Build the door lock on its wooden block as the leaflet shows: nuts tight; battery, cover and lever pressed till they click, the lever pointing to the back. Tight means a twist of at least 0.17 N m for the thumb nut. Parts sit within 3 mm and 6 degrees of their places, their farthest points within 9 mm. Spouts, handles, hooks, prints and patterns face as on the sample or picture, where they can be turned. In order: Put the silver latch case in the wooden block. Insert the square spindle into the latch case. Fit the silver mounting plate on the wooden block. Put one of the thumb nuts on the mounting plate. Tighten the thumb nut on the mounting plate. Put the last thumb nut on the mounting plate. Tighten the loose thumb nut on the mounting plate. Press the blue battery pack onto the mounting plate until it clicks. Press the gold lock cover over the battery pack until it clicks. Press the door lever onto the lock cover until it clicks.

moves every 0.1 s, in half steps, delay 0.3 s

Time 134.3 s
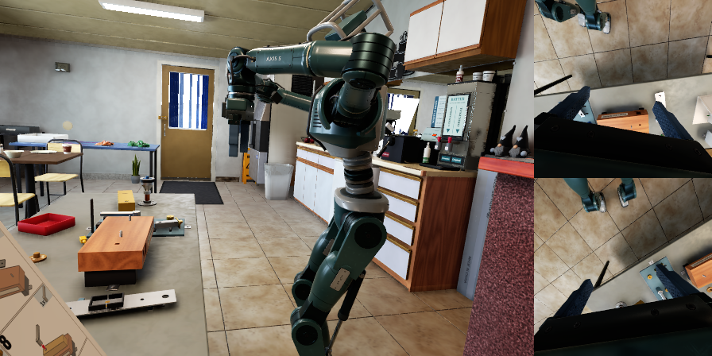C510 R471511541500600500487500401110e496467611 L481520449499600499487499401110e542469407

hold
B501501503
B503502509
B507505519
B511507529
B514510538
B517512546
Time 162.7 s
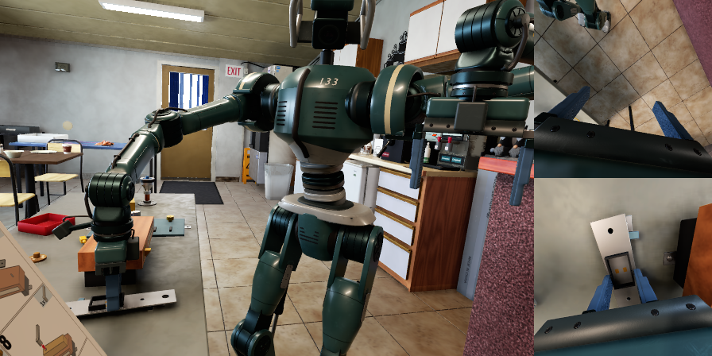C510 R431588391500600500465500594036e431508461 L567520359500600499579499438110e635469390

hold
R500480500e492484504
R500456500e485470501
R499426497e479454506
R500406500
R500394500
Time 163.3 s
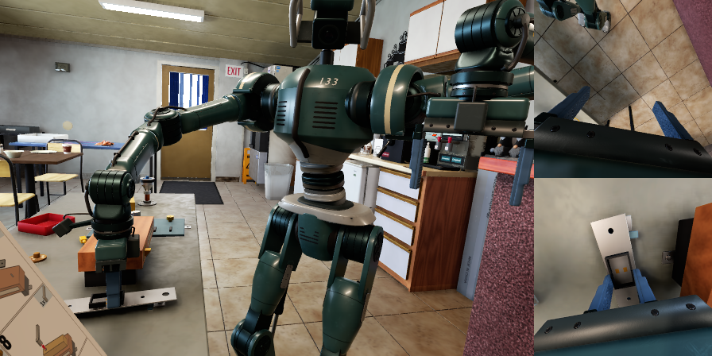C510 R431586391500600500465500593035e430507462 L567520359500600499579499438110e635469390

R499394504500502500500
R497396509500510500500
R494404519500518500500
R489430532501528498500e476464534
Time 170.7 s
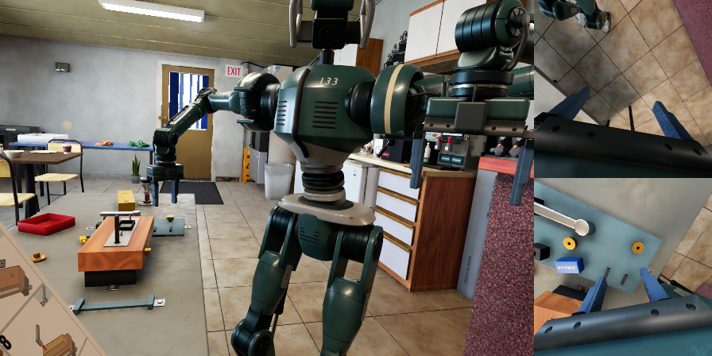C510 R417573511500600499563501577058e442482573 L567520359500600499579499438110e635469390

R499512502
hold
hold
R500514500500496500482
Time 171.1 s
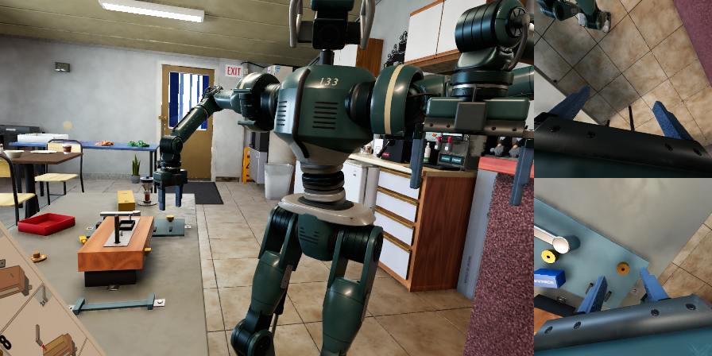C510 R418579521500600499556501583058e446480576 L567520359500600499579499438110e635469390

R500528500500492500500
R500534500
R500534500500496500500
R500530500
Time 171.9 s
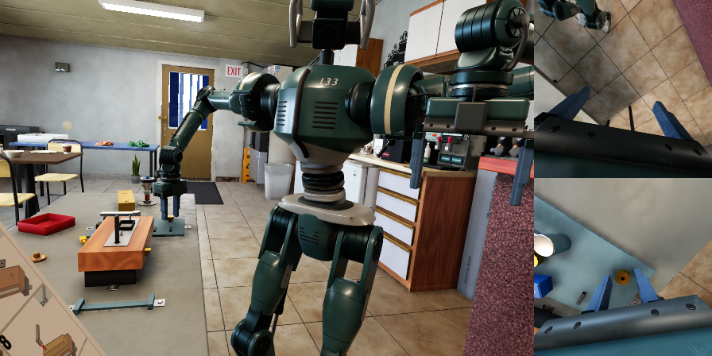C510 R418588521500600500552500586040e440482572 L567520359500600499579499438110e635469390

R500498500500500500460
hold
hold
hold
hold
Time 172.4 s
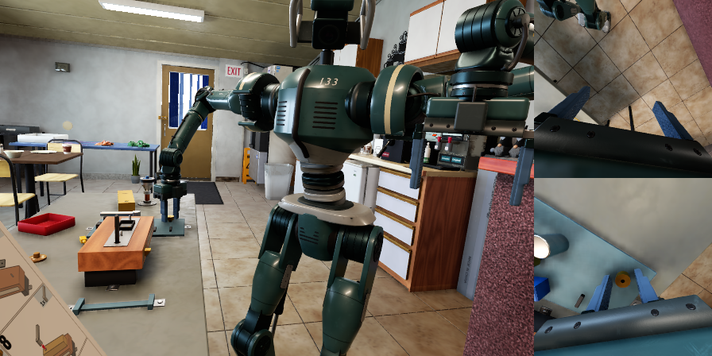C510 R418589521500600500551500586038e439482571 L567520359500600499579499438110e635469390

hold
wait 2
R500480500e518502515
R501458498e529498520
R500436487498496499500
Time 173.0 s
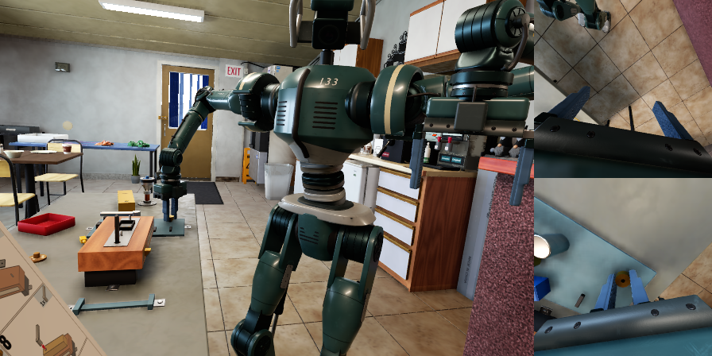C510 R418589521500600500551500586023e439482571 L567520359500600499579499438110e635469390

R499424472500490500500
R499436442500480500500
R499454415501470498500
R498470400501464498500
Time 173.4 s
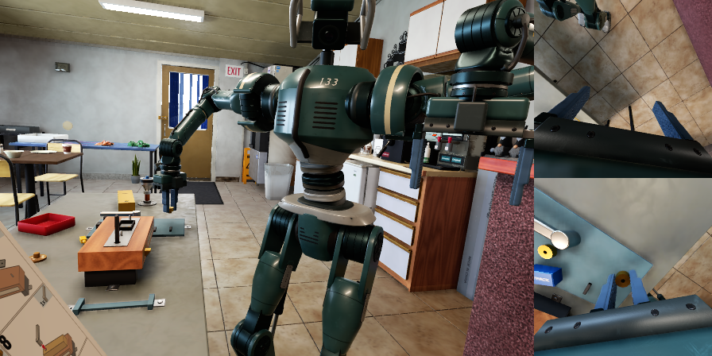C510 R418579519500600499550501587023e444481575 L567520359500600499579499438110e635469390

R496478399500464500500
R496482399498464499500
R499482398498462499500
R499482398499464502500
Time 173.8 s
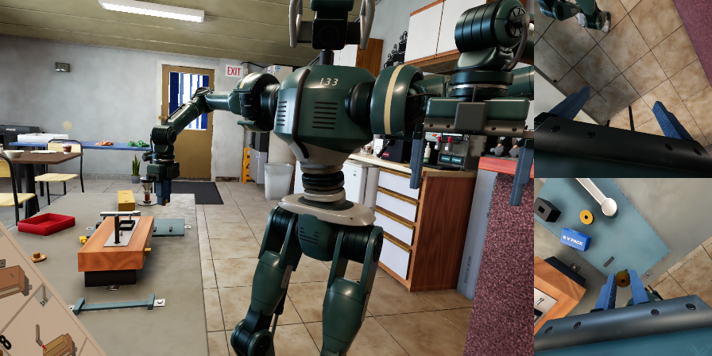C510 R417569501500600500529500596023e437483569 L567520359500600499579499439110e635469390

R497482398499464502500
R498482400500464500500e451510409
R497482398498462499500e457502403
R497482398498462499500
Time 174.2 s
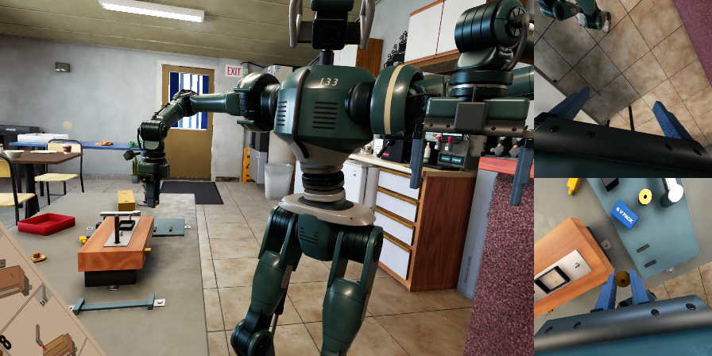C510 R417565479500600500502500600023e423487553 L567520359500600499579499438110e635469390

R498482400500464500500
R498482400499464502500
R498486400499464502500
R498496406498466499500
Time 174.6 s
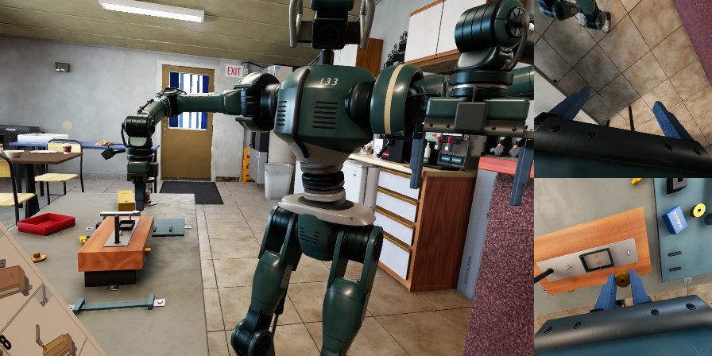C510 R416562457501600500474500597023e413489533 L567520359500600499579499438110e635469390

R498506419498472499500
R500520451499484502500
R500530483499494502500
R498522499
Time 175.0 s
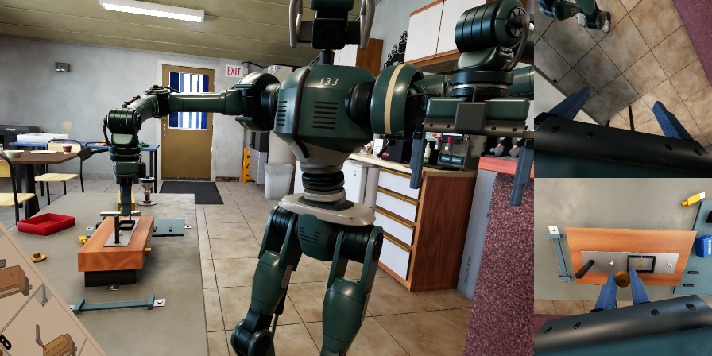C510 R415560437501600500450501587023e410490513 L567520359500600499579499438110e635469390

hold
hold
hold
R502502501500492500500
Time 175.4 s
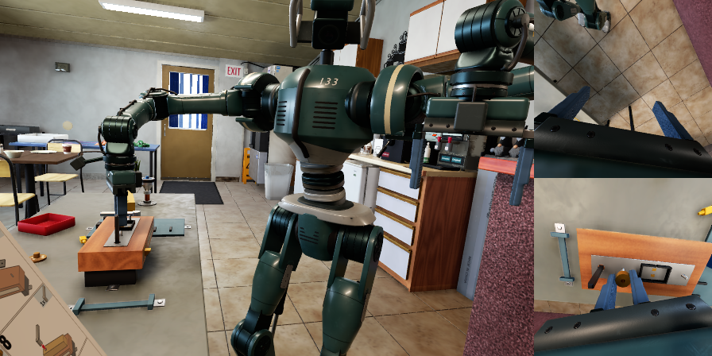C510 R415564432500600499446500584023e410492506 L567520359500600499579499438110e635469390

R500502500500484500500
R500502500500476500500
R500502500500470500500
R500504500500466500500
R500504500500466500500e499492496
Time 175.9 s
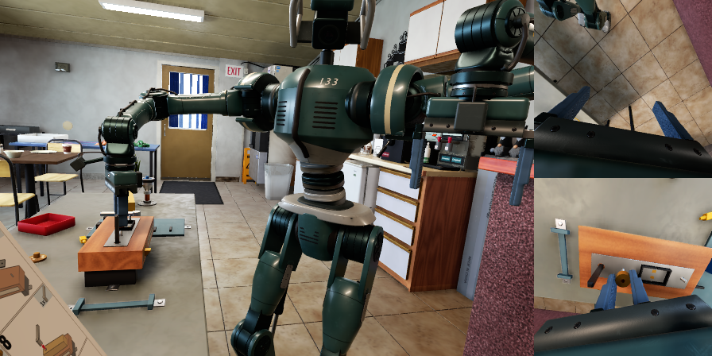C510 R415564432500600499440500580023e410492506 L567520359500600499579499438110e635469390

R500502500500464500500
R500502500500464500500
R502502501500468500500
R500504500500472500500
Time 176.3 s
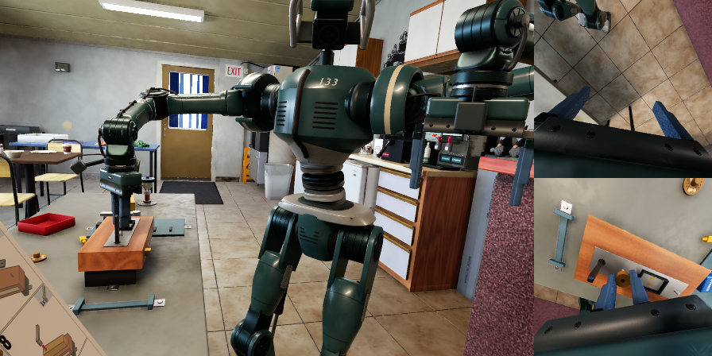C510 R415565432500600500422500562023e410492506 L567520359500600499579499438110e635469390

R500504500500480500500
R500506500500488500500
R500508500
R499512502
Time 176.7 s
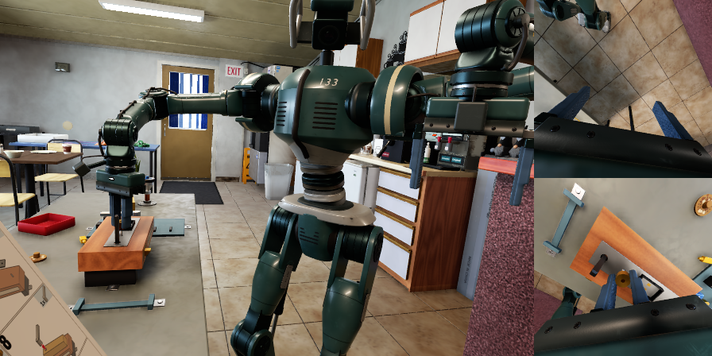C510 R415566432500600500409500542023e410492505 L567520359500600499579499439110e635469390

R499512502
R500512500
R500508500
hold
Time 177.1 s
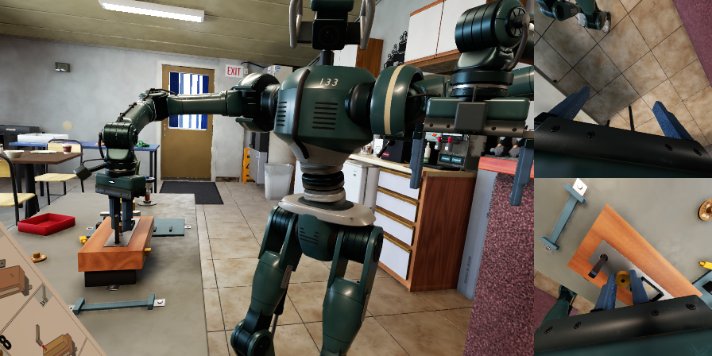C510 R415568433500600500408500539023e410493505 L567520359500600499579499438110e635469390

hold
R500502500500542500500
R500502500500586500500
R500502500500604500500e501502498
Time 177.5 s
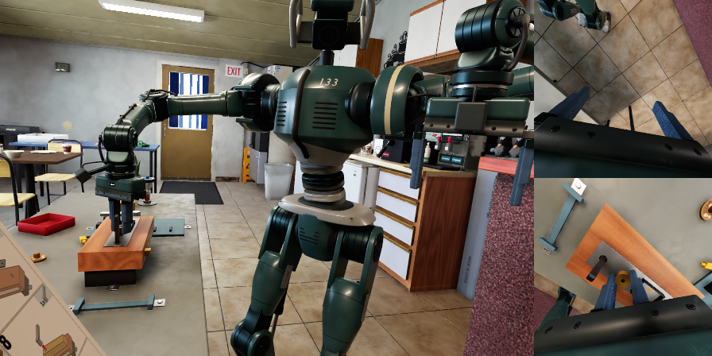C510 R415569432500600500408500539023e410493505 L567520359500600499579499439110e635469390

R499502502500608500500
R499502502500608500500
R499502502500606500500
R499500502500606500500e500500500
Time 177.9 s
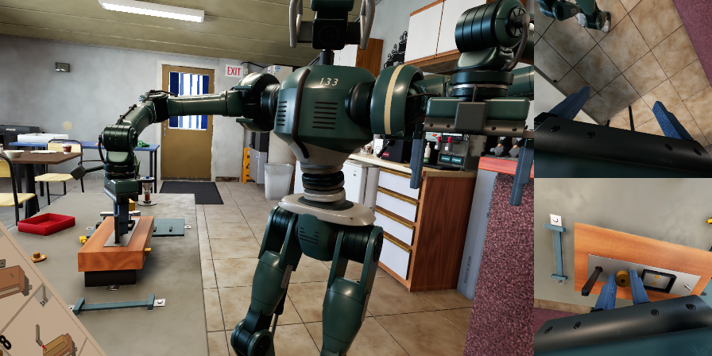C510 R415569432500600500446500584023e410494505 L567520359500600499579499438110e635469390

R499500502500606500500
R499500502500604500500
R499500502500604500500
R499500502500606500500e500502500
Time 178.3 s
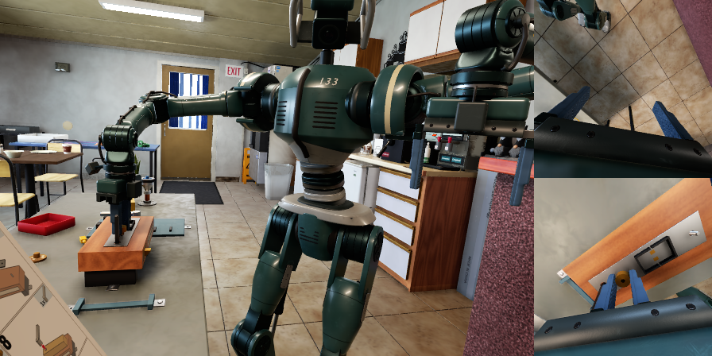C510 R415569432500600500522500598023e410495505 L567520359500600499579499439110e635469390

R499500502500608500500
R499500502500604500500
R501500503500606500500
R501500503500606500500e500500500
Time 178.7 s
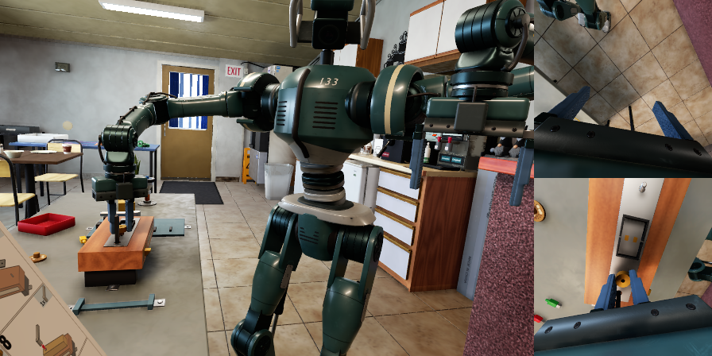C510 R415569432500600499584500554023e410495505 L567520359500600499579499438110e635469390

R501500503500606500500
R501500503500606500500
R501500503500606500500
R501500503500606500500e501502498
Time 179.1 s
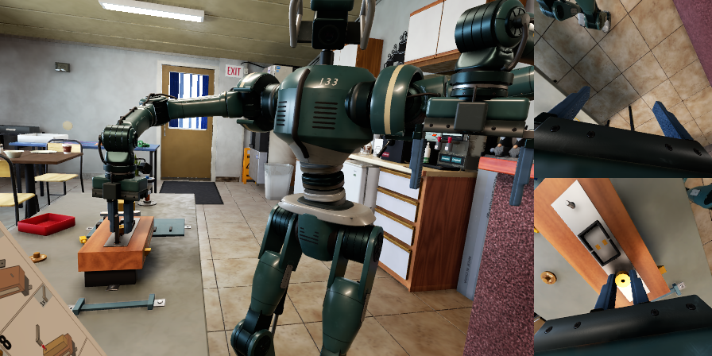C510 R415569432500600499598500480023e410496506 L567520359500600499579499439110e635469390

R501500503500606500500
R501500503501606498500
R501500503501606498500
R501500503500606500500e500502500
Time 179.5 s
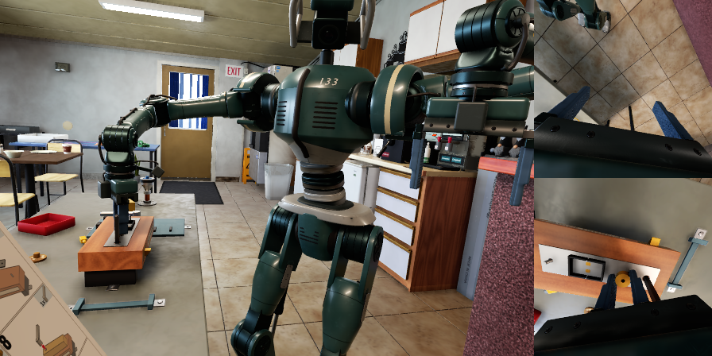C510 R415569432500600499555500417023e410497506 L567520359500600499579499438110e635469390

R501500503500606500500
R501500503501606498500
R502500501500606500500
R502500501500608500500e501502498
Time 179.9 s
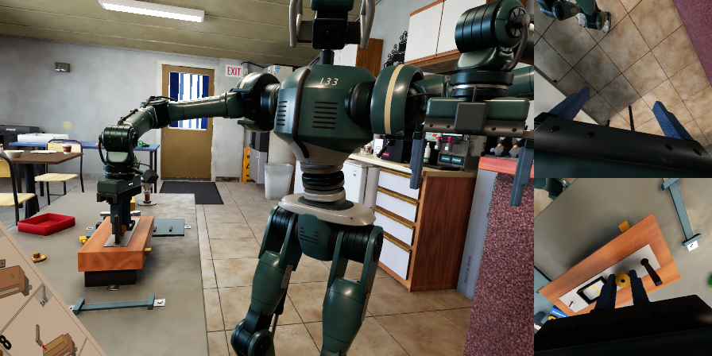C510 R415569432500600499481499402023e411498506 L567520359500600499579499438110e635469390

R502500501501598498500
R502500501500562500500
hold
hold
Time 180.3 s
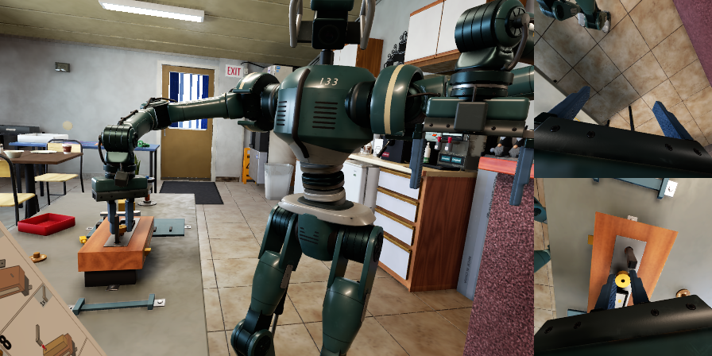C510 R415569432500600500417500444023e411499506 L567520359500600499579499438110e635469390

R502500501500500500500
hold
hold
R502500501500498500510
R502500501500498500508
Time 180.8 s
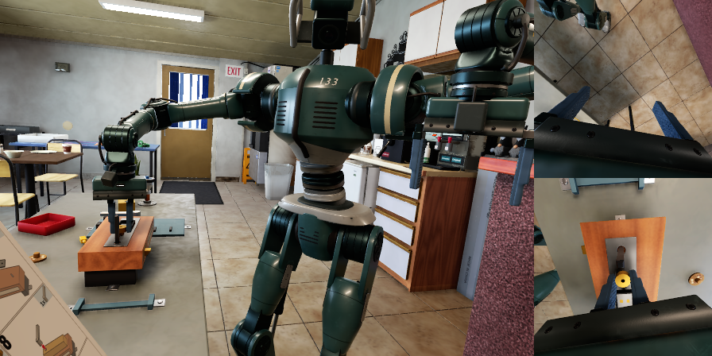C510 R415569432500600500408500461023e411500507 L567520359500600499579499438110e635469390

hold
R498500499500500500500
R498500499500492500500
R500498500500454500500
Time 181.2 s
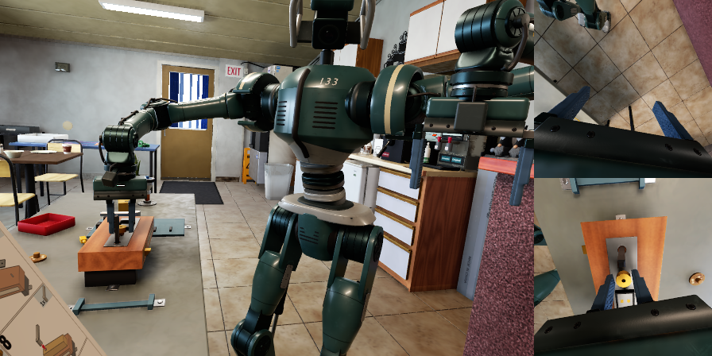C510 R415569433500600500408500460031e411500507 L567520359500600499579499438110e635469390

R500498500500414500500
R500500500500394500500
R500500500500390500500e498490499
R500500500500390500500
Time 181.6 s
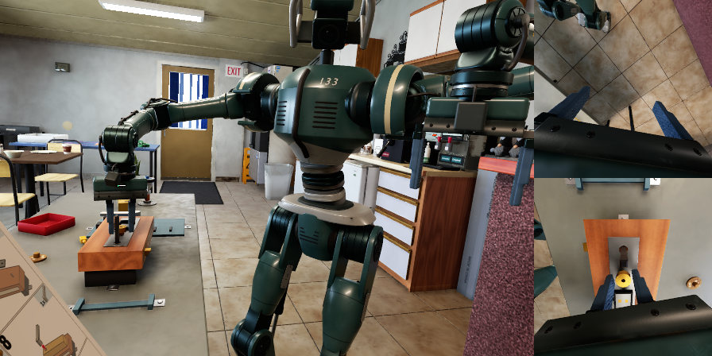C510 R415569433500600500415500448031e411500507 L567520359500600499579499438110e635469390

R500500500501390498500
R500500500501390498500
R500500500500388500500e499490497
R500500500500388500500
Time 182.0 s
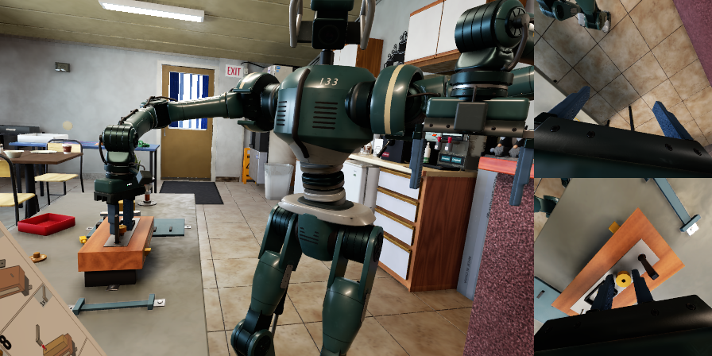C510 R415569433500600500478499402031e411498506 L567520359500600499579499438110e635469390

R500500500500388500500
R500500500500388500500
R500500500500388500500e499492497
R500500500500390500500
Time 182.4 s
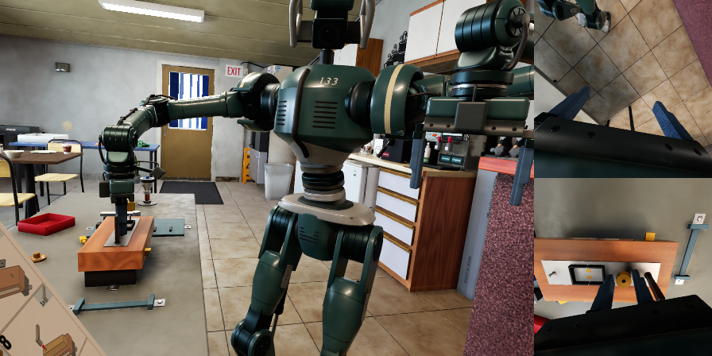C510 R415569433500600500556500417031e411497506 L567520359500600499579499439110e635469390

R500500500500388500500
R500500500500388500500
R500500500500390500500e499492497
R500500500500388500500
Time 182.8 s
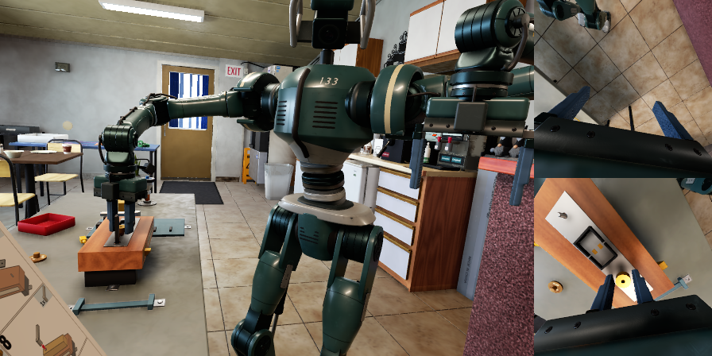C510 R415569433500600500599500485031e410496506 L567520359500600499579499438110e635469390

R500500500500390500500
R500500500500388500500
R500500500500388500500e499492496
R500500500500390500500
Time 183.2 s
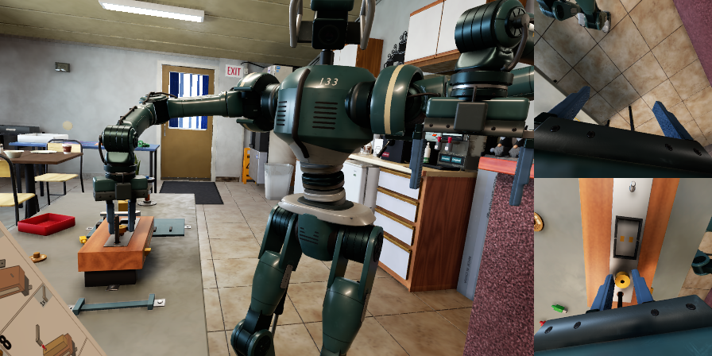C510 R415569433500600500578500563031e410495505 L567520359500600499579499438110e635469390

R498500499500390500500
R500500500500388500500
R500500500500388500500
R500500500500390500500e499492496
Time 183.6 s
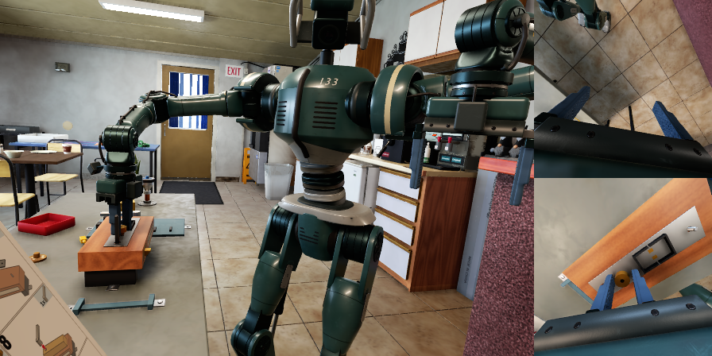C510 R415569432500600500507500600031e410494505 L567520359500600499579499439110e635469390

R500500500500390500500
R500500500500390500500
R500500500501396498500
R500500500501436498500
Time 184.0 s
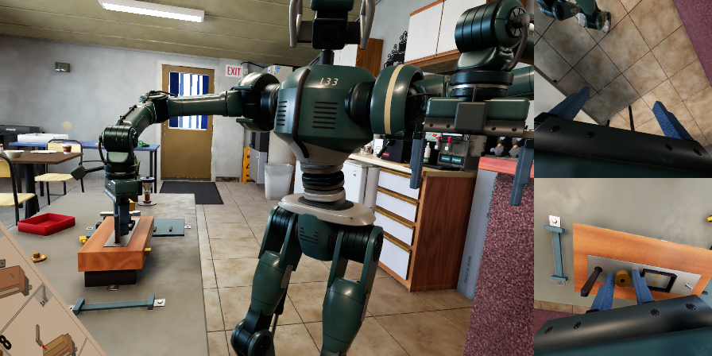C510 R415569433500600500431500573031e410494505 L567520359500600499579499438110e635469390

R500500500500476500500
hold
R500500500500500500469
hold
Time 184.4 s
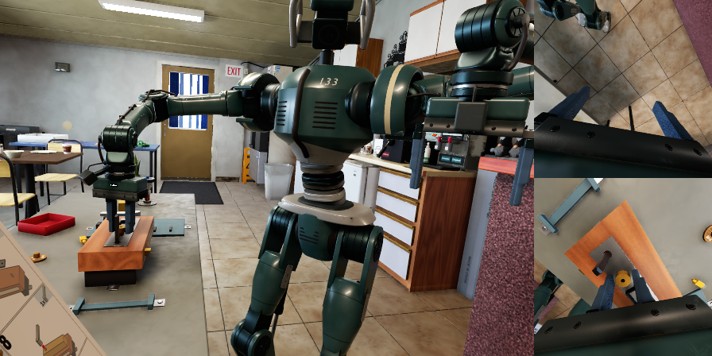C510 R415569433500600500401500513031e410493505 L567520359500600499579499438110e635469390

hold
hold
R500500500500508500500
R500500500500546500500e499494502
